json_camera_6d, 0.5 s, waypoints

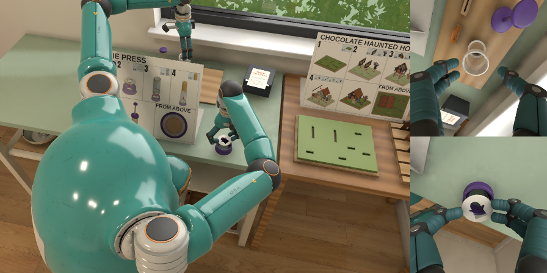R 72 13 1154, -3 65 76, 93 -26 26, 41, tips 0 -32 130, 12 26 131, -12 26 131. L -83 -353 1301, -1 62 78, -23 -76 61, 63, tips 0 41 146, 12 -39 147, -12 -40 147. Base. Camera 954, 3 -63 -78
{"right": {"position": [0.072, 0.013, 1.154], "rotation": [-0.370, -0.713, 0.595, 0.929, -0.264, 0.261], "gripper": 0.041, "thumb": [0.000, -0.032, 0.130], "index": [0.012, 0.026, 0.131], "middle": [-0.012, 0.026, 0.131]}, "left": {"position": [-0.083, -0.353, 1.301], "rotation": [-0.973, 0.173, -0.150, -0.229, -0.762, 0.606], "gripper": 0.063, "thumb": [0.000, 0.041, 0.146], "index": [0.012, -0.039, 0.147], "middle": [-0.012, -0.040, 0.147]}, "base": [0.000, 0.000, 0.000]}

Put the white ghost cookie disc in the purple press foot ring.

{"right": {"position": [0.071, 0.023, 1.168], "rotation": [-0.370, -0.713, 0.595, 0.929, -0.264, 0.261], "gripper": 0.026, "thumb": [0.000, -0.028, 0.129], "index": [0.012, 0.021, 0.130], "middle": [-0.012, 0.022, 0.129]}, "left": {"position": [-0.086, -0.330, 1.324], "rotation": [-0.972, 0.174, -0.157, -0.233, -0.753, 0.615], "gripper": 0.064, "thumb": [0.000, 0.041, 0.146], "index": [0.012, -0.040, 0.147], "middle": [-0.012, -0.040, 0.147]}, "base": [0.000, 0.000, 0.000]}
